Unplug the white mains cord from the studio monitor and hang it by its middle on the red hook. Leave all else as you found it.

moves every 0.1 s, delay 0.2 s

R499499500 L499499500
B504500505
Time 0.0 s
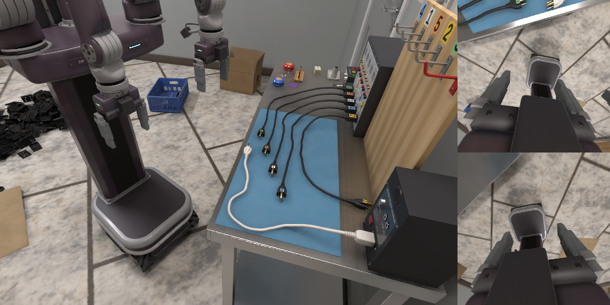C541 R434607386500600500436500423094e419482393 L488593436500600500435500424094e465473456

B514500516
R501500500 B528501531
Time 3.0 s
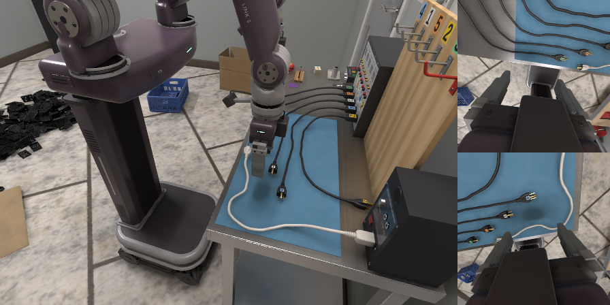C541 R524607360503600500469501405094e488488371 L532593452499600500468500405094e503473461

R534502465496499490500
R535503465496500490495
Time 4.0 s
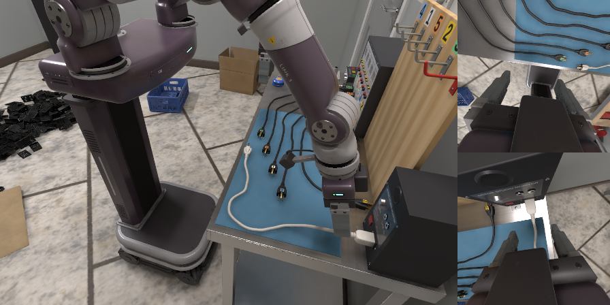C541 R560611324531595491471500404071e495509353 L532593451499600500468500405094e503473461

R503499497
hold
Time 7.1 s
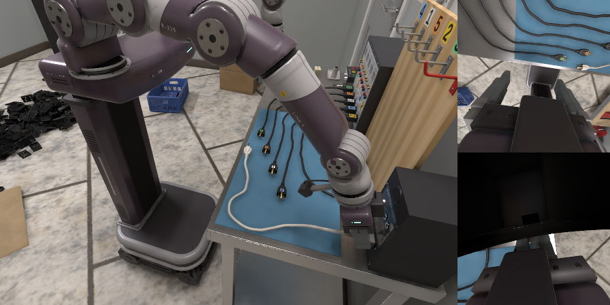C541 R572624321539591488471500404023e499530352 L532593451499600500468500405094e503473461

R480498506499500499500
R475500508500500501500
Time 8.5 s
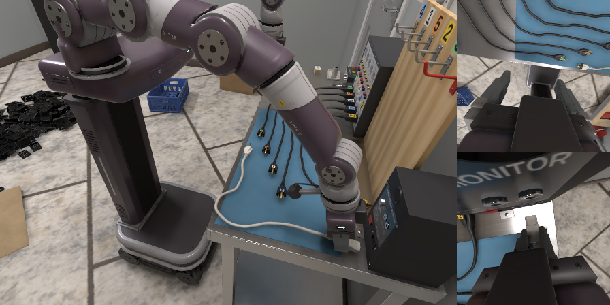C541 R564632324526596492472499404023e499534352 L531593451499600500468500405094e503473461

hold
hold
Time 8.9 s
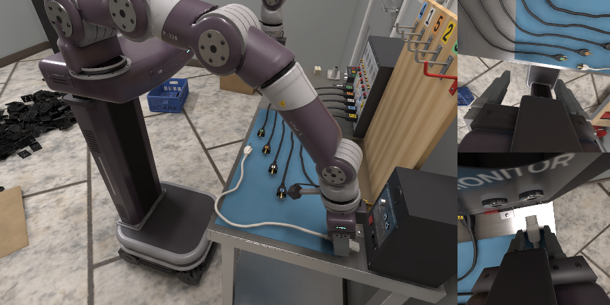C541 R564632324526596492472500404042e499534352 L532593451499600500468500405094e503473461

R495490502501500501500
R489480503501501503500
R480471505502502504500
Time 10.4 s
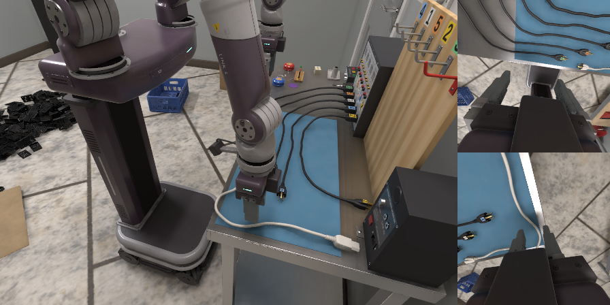C541 R514617333505600499462500408036e485497351 L531593451499600500468500405094e503473461

R487499503
hold
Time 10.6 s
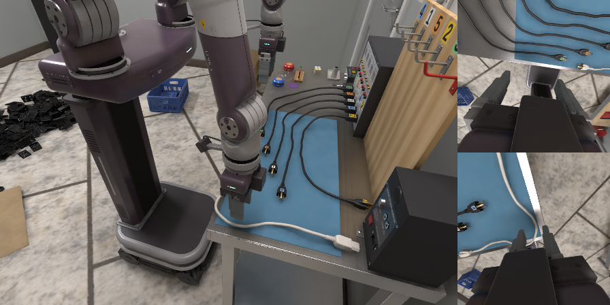C541 R507617335502600500461501408036e482496350 L532593451499600500468500405094e503473461

R497499501500500501500
hold
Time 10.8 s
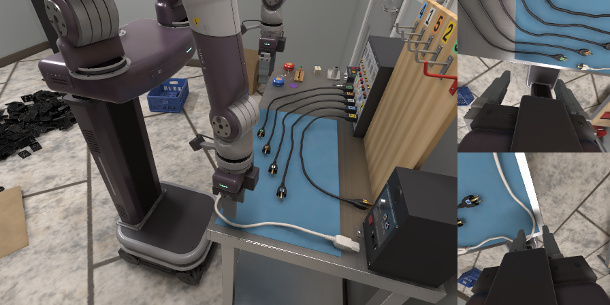C541 R504617335501600500460500408036e481495350 L532593451499600500468500405094e503473461

hold
R498506502500502500500
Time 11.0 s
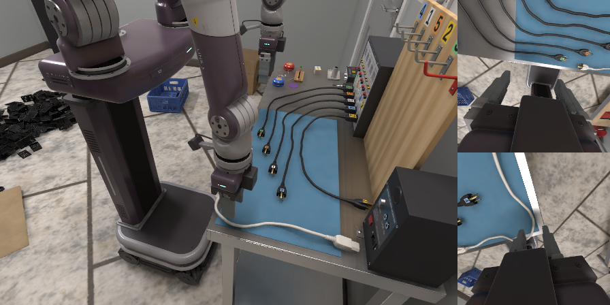C541 R504617335500600500460500408036e481495350 L532593451499600500468500405094e503473461

R497513502500505500500
R496521503500508500500
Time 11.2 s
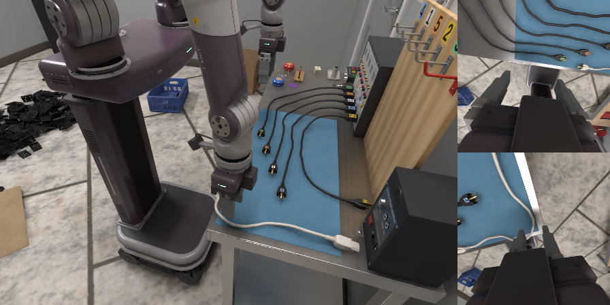C541 R504617335500600500460500408036e481495350 L532593451499600500468500405094e503473461

R495526503500510500500
R496525503500507500500
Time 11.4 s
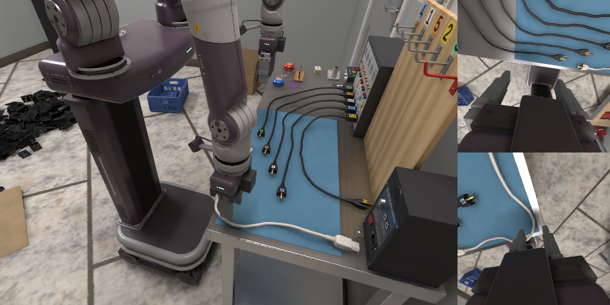C541 R503620336500600500457500410036e482497349 L531593451499600500468500405094e503473461

R497520502
R498514501
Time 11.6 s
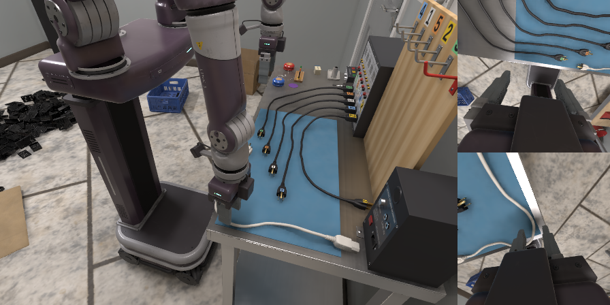C541 R502626336500600500450500413036e484502348 L532593451499600500468500405094e503473461

R499509500
R499506501
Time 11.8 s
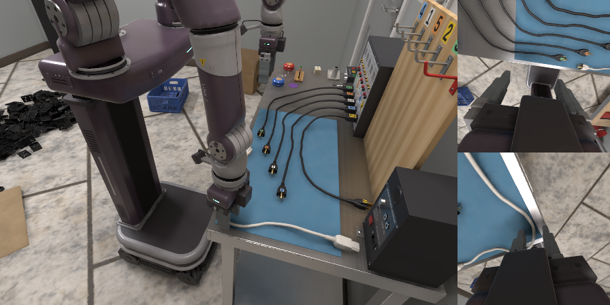C541 R502630336499600501449500414036e485507347 L532593451499600500468500405094e503473461

R500504500
hold
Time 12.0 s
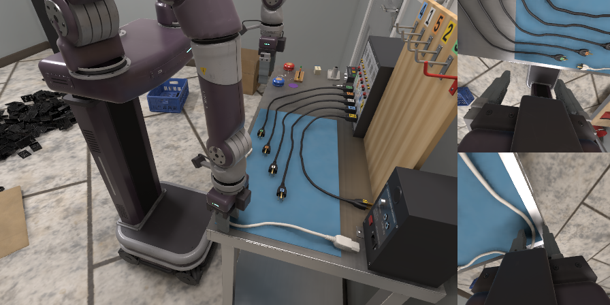C541 R501633336499600501449500414036e486509347 L532593451499600500468500405094e503473461

hold
R499499501500500500464
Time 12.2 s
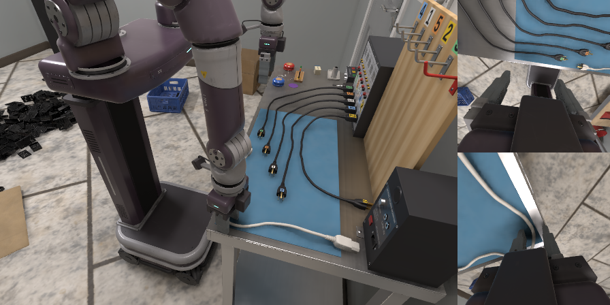C541 R502634336500600500449500414036e486510347 L532593451499600500468500405094e503473461

R499499501
hold
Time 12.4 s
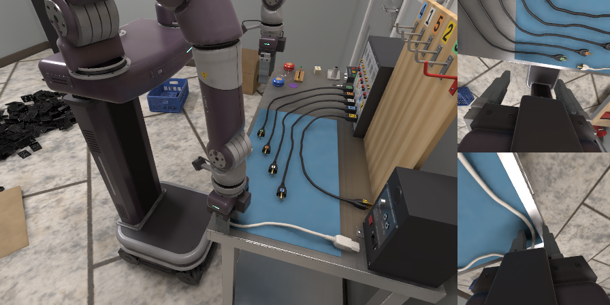C541 R502635336500600500449500414036e486510346 L532593451499600500468500405094e503473461

hold
hold
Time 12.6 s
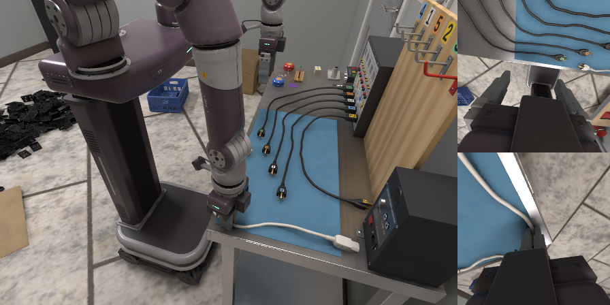C541 R502635336500600501449500414006e486510347 L532593451499600500468500405094e503473461

hold
R500489501
R501477501
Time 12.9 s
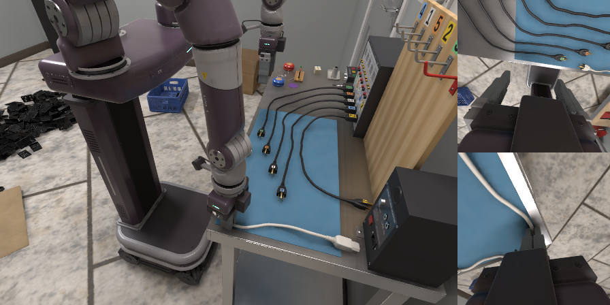C541 R502635336500600501449500414006e486510347 L532593451499600500468500405094e503473461

R503466502
R504458503500501500500
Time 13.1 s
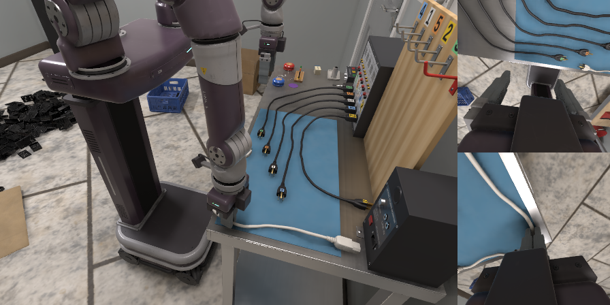C541 R502631336500600500449500414006e486508347 L532593451499600500468500405094e503473461

R506452505500505498500
R508449507501509496500
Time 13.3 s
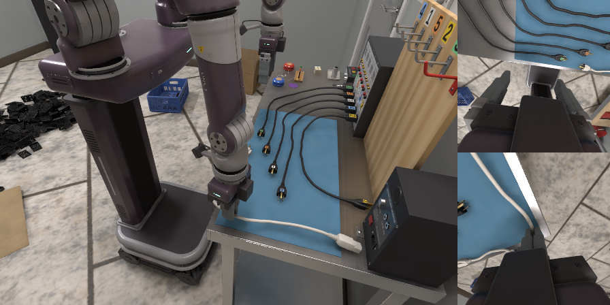C541 R502626337500600500449500414006e484502349 L532593451499600500468500405094e503473461

R510448508502512495500
R512448509502513495500
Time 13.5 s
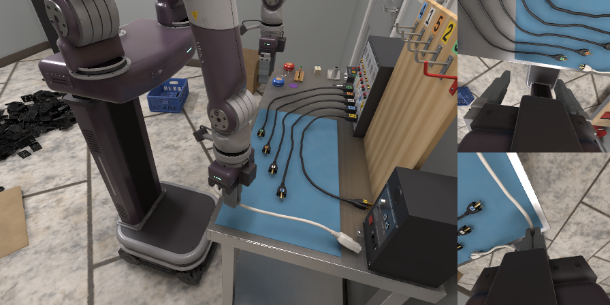C541 R504613338502600500444501417006e481493352 L532593451499600500468500405094e503473461

R514447510502514495500
R515447510503515494500
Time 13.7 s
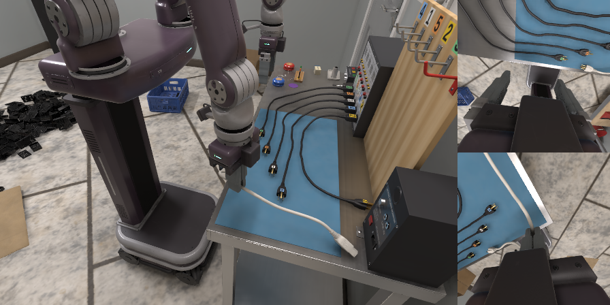C541 R506604339505600500439504421006e477484356 L532593451499600500468500405094e503473461

R518450511503514494500
R521453512502514494500
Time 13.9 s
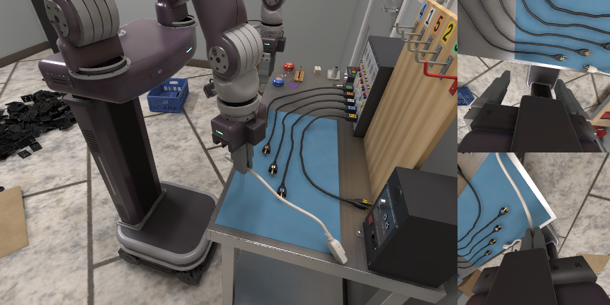C541 R510590342511599501429508430006e472477360 L532593451499600500468500405094e503473461

R521461511502515493500
R520468510503517492500
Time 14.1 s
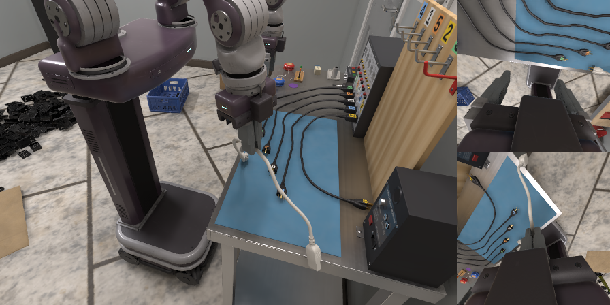C541 R514579344515599501422512438006e467471365 L531593451499600500468500405094e503473461

R519473510503517493500
R520476509503517493500
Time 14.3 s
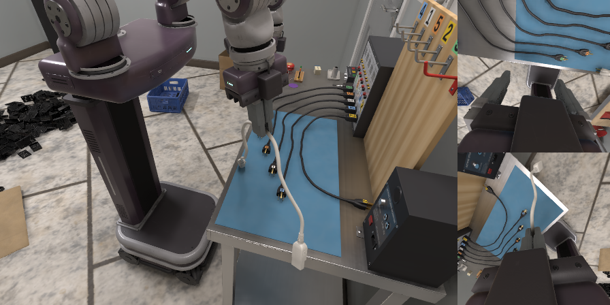C541 R519571346520598500416518448006e464467369 L532593451499600500468500405094e503473461

R521477509502517492500
R523477510502517492500
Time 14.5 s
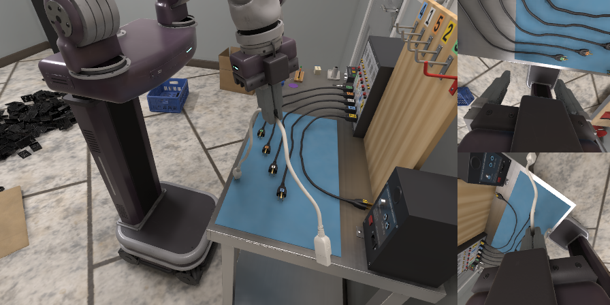C541 R522567348524597500412522457006e462465371 L532593451499600500468500405094e503473461

R523478511502517492500
R524479511502517492500
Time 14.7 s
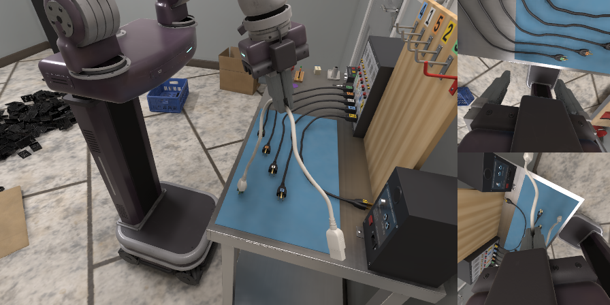C541 R528561350530595497408528473006e460463373 L532593451499600500468500405094e503473461

R524478511503517492500
R524479510503517492500
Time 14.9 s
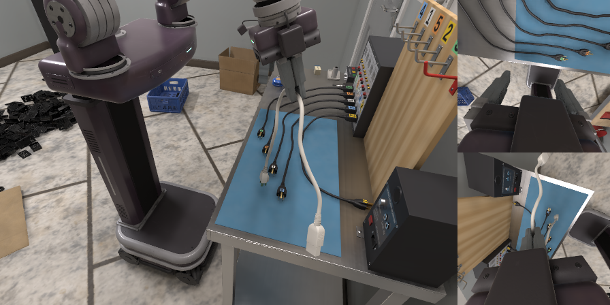C541 R533557353535593494407534485006e460462375 L532593451499600500468500405094e503473461

R524479510502517492500
R524479511502517492500
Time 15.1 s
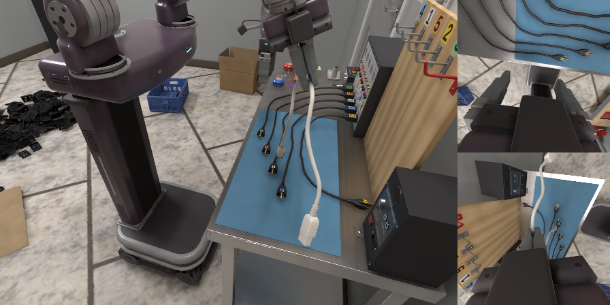C541 R539552355539592491408539498006e460462377 L532593451499600500468500405094e503473461

R522479510502516493500
R521480509502515493500
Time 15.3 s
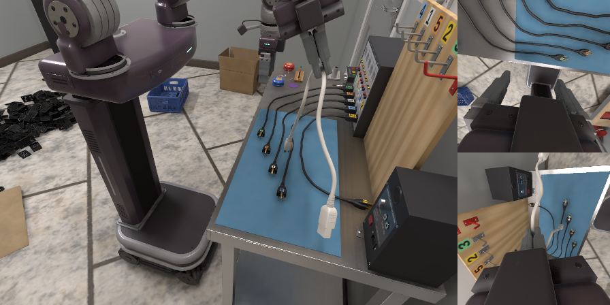C541 R544548357543589487411544511006e461461379 L532593451499600500468500405094e503473461

R517484508502513494500
R513488506502510495500
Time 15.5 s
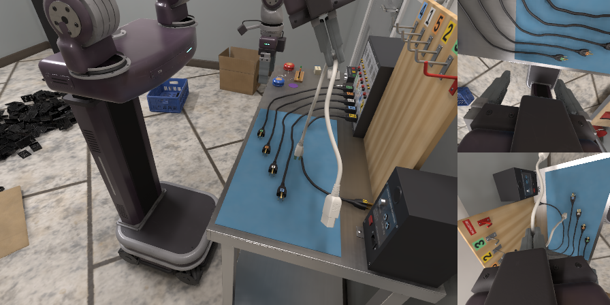C541 R549543359545587483415548522006e462462381 L532593451499600500468500405094e503473461

R508491504501507497500
R504494502500504498500
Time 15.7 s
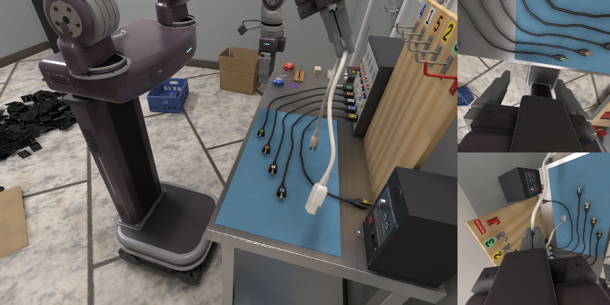C541 R553540361547586480420551531006e463462382 L532593452499600500468500405094e503473461

R501497501
hold
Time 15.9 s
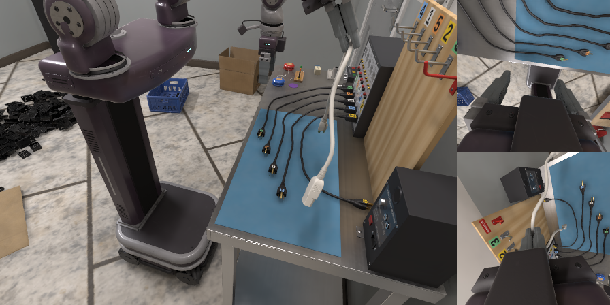C541 R555539361548585478422553535006e464462383 L532593452499600500468500405094e503473461

hold
hold
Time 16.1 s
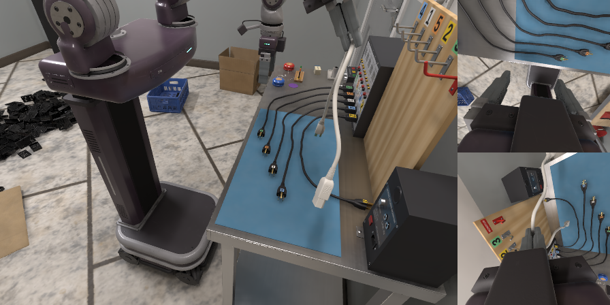C541 R555539362548585478423553535006e464462383 L532593452499600500468500405094e503473461

hold
hold
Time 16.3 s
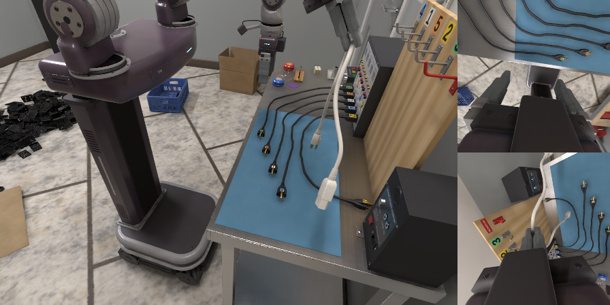C541 R555539361548585478423553535006e464462383 L532593451499600500468500405094e503473461

hold
hold
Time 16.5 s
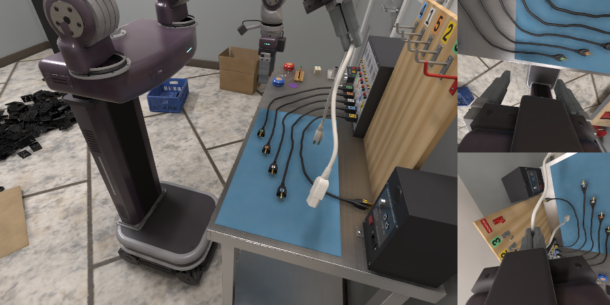C541 R555539362548585478423553535006e464462383 L532593451499600500468500405094e503473461

hold
hold
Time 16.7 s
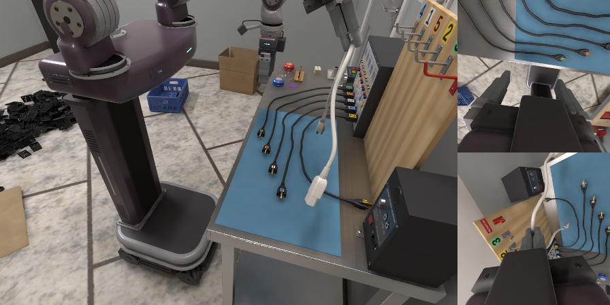C541 R555539362548585478423553535006e464462383 L532593451499600500468500405094e503473461

hold
hold
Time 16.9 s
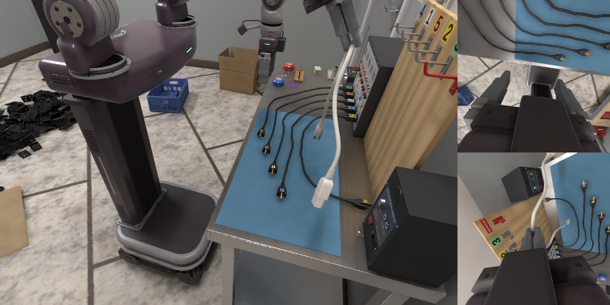C541 R555539362548585478423553535006e464462383 L532593451499600500468500405094e503473461

hold
hold
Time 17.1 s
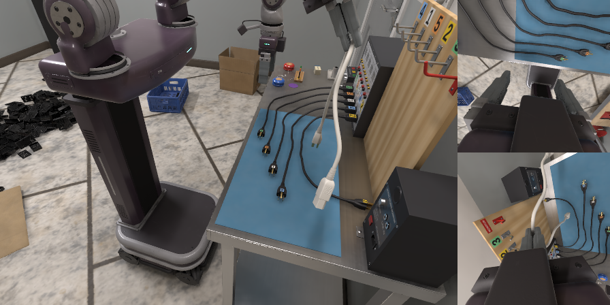C541 R555539361548585478423553535006e464462383 L532593451499600500468500405094e503473461

hold
hold
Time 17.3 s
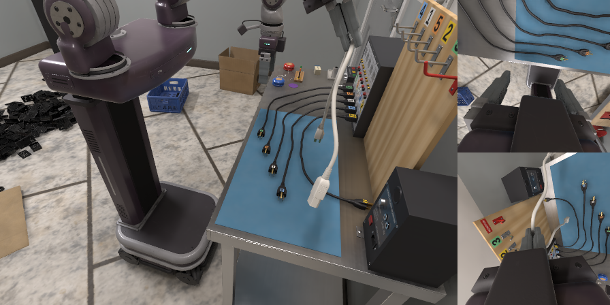C541 R555539362548585478423553535006e464462383 L532593451499600500468500405094e503473461

hold
hold
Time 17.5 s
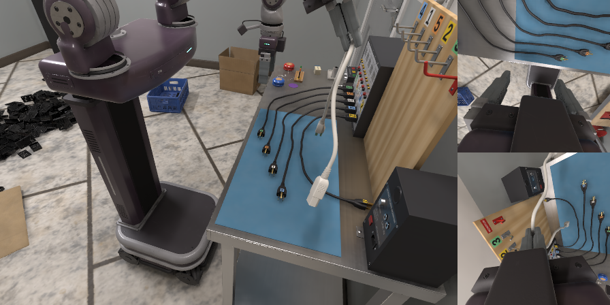C541 R555539362548585478423553535006e464462383 L532593451499600500468500405094e503473461

hold
hold
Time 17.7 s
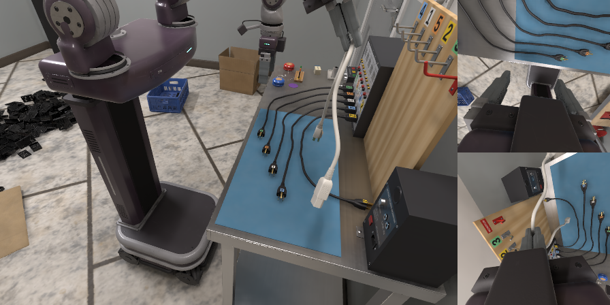C541 R555539362548585478423553535006e464462383 L532593451499600500468500405094e503473461

hold
hold
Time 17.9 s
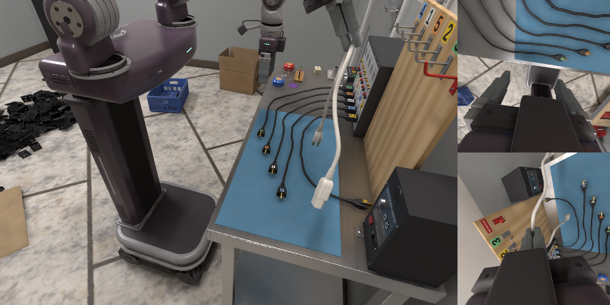C541 R555539361548585478423553535006e464462383 L532593451499600500468500405094e503473461

hold
hold
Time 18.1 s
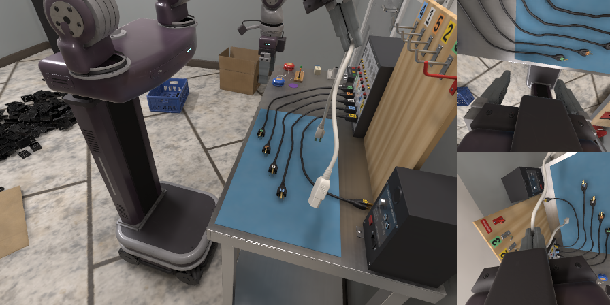C541 R555539362548585478423553535006e464462383 L532593451499600500468500405094e503473461

hold
hold
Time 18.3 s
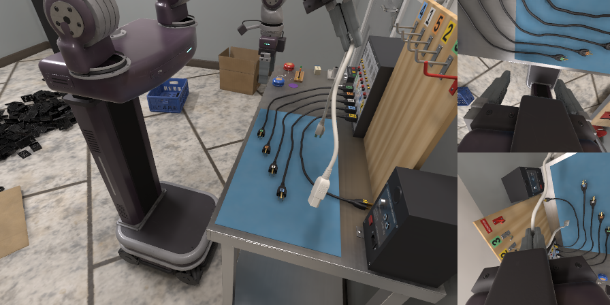C541 R555539362548585478423553535006e464462383 L532593451499600500468500405094e503473461

hold
hold
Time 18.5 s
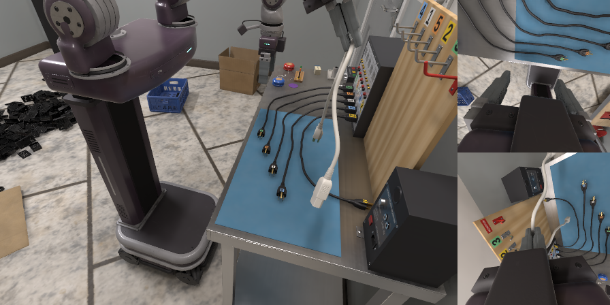C541 R555539362548585478423553535006e464462383 L532593451499600500468500405094e503473461

hold
hold
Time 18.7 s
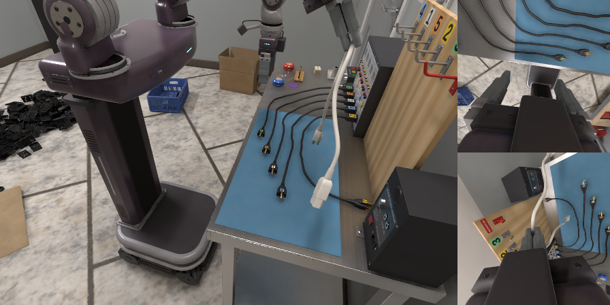C541 R555539361548585478423553535006e464462383 L532593451499600500468500405094e503473461

hold
hold
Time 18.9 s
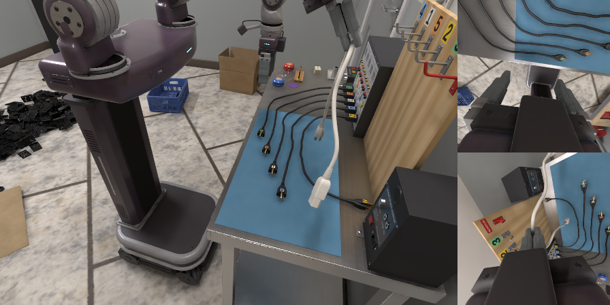C541 R555539362548585478423553535006e464462383 L532593451499600500468500405094e503473461

hold
hold
